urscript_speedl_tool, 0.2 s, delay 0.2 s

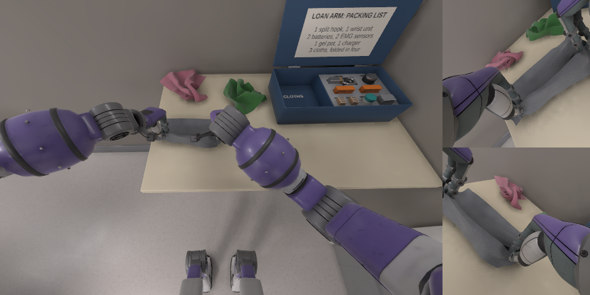R -12 485 334, -1 100 4, -14 -4 99, 0, tips 15 36 125, 21 49 125, 7 50 127, -12 47 122. L -202 485 341, 1 100 4, -24 4 -97, 0, tips 14 -36 125, 21 -50 125, 4 -50 125, -13 -48 123. Base. Head 0 60. Camera 1286, 0 87 50, 100 0 0

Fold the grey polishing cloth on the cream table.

speedl(in_tool([-0.014, 0.063, -0.104, -0.32, 0.00, 0.00]), a=5) # right
rq_move(255) # right
set_thumb([0.000, 0.000, 0.000]) # right
set_index([0.000, 0.000, 0.000]) # right
set_middle([0.000, 0.000, 0.000]) # right
set_ring([0.000, 0.000, 0.000]) # right
speedl(in_tool([-0.010, -0.060, -0.107, 0.33, -0.01, -0.08]), a=5) # left
rq_move(255) # left
set_thumb([0.000, 0.000, 0.000]) # left
set_index([0.000, 0.000, 0.000]) # left
set_middle([0.000, 0.000, 0.000]) # left
set_ring([0.000, 0.000, 0.000]) # left
set_base([0.000, 0.000, 0.00])
set_head([0.00, 0.00])
